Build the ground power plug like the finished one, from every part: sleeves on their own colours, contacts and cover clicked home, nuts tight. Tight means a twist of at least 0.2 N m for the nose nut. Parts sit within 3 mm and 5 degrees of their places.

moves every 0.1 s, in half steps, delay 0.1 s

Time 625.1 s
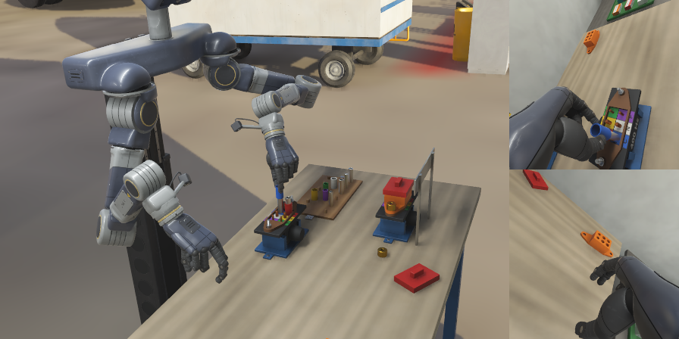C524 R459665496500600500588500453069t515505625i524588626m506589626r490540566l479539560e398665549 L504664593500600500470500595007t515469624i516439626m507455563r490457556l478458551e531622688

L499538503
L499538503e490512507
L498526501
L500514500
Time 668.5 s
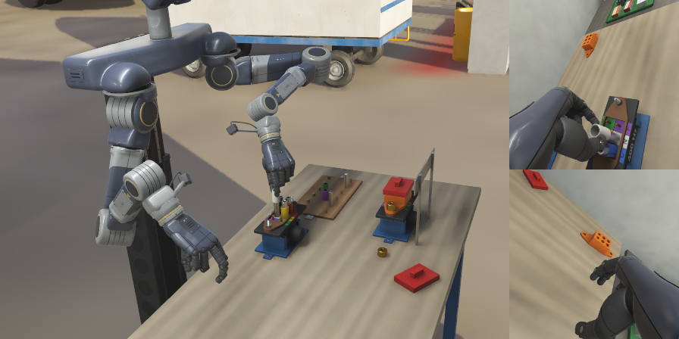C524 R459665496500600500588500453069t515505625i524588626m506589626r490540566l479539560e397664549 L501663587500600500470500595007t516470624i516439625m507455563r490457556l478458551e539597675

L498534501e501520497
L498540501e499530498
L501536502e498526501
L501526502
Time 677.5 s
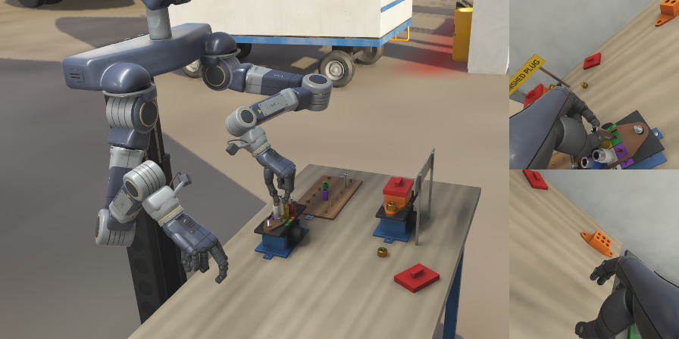C524 R459665496500600500588500453069t515505625i524588626m506589626r490540566l479539560e397664549 L504666578501600500411501546000t516464624i516442625m507456566r490458559l478460554e536612646

L496500502
L496502500
L496504500
hold
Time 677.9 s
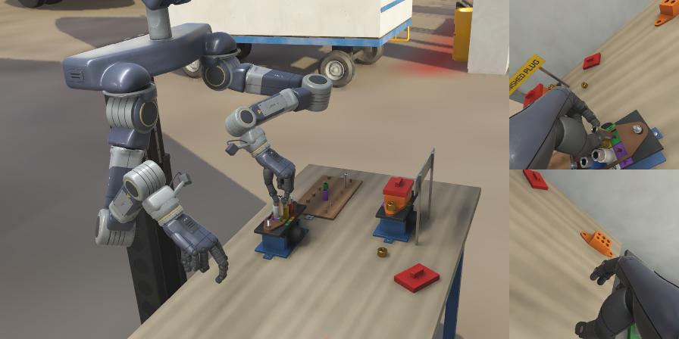C524 R459665496500600500588500453069t515505625i524588626m506589626r490540566l479539560e397664549 L504666578501600500411501546000t516464624i516442625m507456566r490458559l478460554e536612646

L499502503
L499504503
L499508503
L499510503
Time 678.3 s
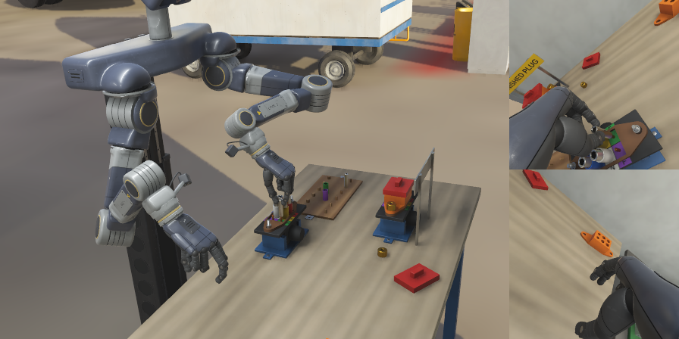C524 R459665496500600500588500453069t515505625i524588626m506589626r490540566l479539560e397664549 L504667578501600500411501546000t516464624i516442625m507456566r490458559l478460554e536612645

L499508503
hold
hold
hold
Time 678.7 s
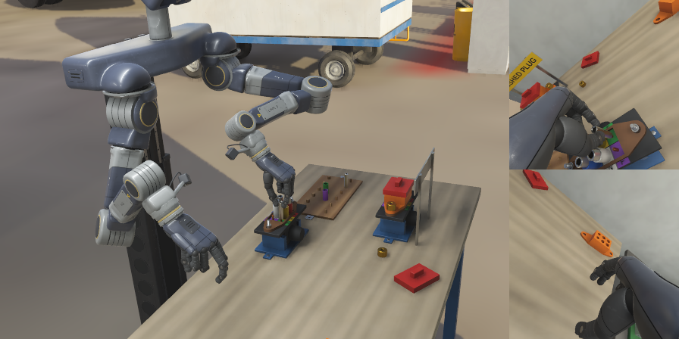C524 R459665496500600500588500453069t515505625i524588626m506589626r490540566l479539560e397664549 L504669578501600500411501547000t516464624i516442625m507456566r490458559l478460554e535613646

L499508503t500498499i500503499
L499516503t501500500i500501500
L499512503t500501500i500498500
L499504503t500502500i500497500
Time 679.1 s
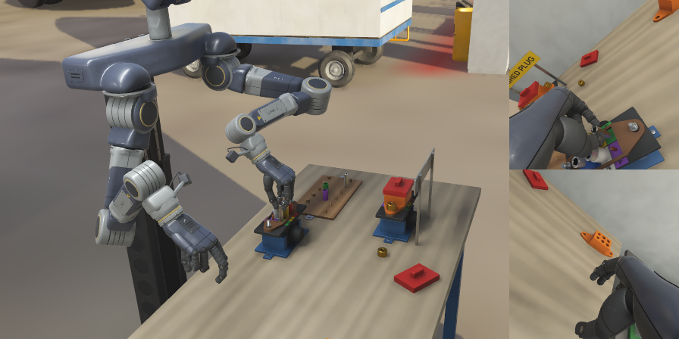C524 R459665496500600500588500453069t515505625i524588626m506589626r490540566l479539560e397664549 L504671578501600500411501547001t516465624i516441626m507456566r490458559l478460554e535614646

Lt500504500i500496500
L499496503t500508500i499492500m500500502r500500502l500500501
L499480503i499494500r500500503l500501502
L501468502t499505500m500500502r500500503l501502503e504482498
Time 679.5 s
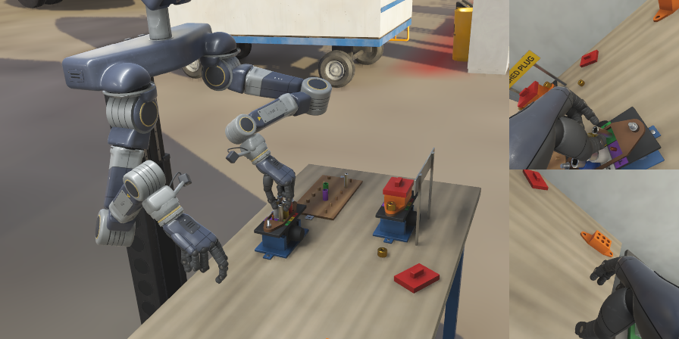C524 R459665496500600500588500453069t515505625i524588626m506589626r490540566l479539560e397664549 L504671578501600500411501546010t516471624i515435625m507456568r490458560l478460554e535615646

L510472497m500500502r499500503l501502503e506480503
L519486492m500500502l500500502e507486510
L521498493m500500502r500500502
L516508496m499500502r500500502l500500501
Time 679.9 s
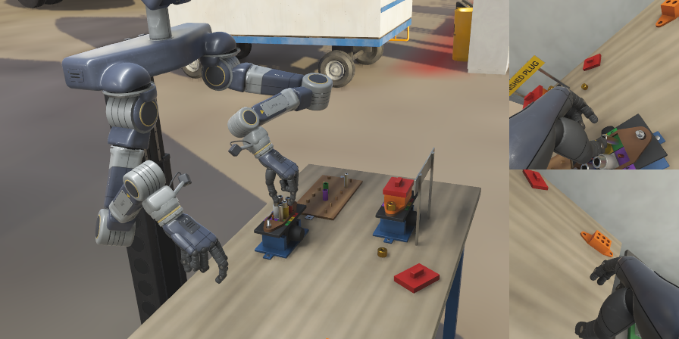C524 R459665496500600500588500453069t515505625i524588626m506589626r490540566l479539560e397664549 L507666577501600500411501546015t515474624i515432626m507456570r490459563l479461558e536611646

L508516498m499500502l501500502
L501520502m500500502r500501501
L500528504m500500502r500501501
L502536504m500500502
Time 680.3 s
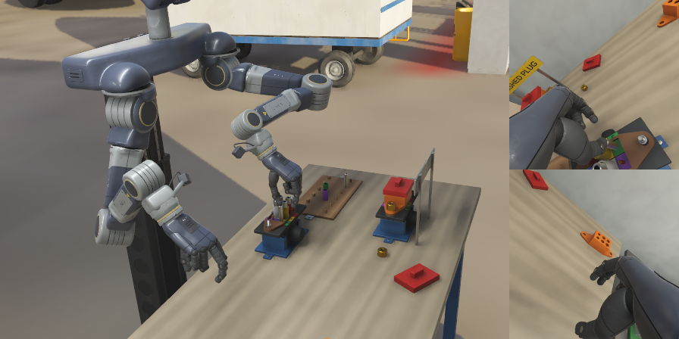C524 R459665496500600500588500453069t515505625i524588626m506589626r490540566l479539560e397664549 L508668576500600499412501547014t514474624i515432626m506456572r490459565l479461559e536612648

L502538504
Lt502500501
Lt503501502
hold
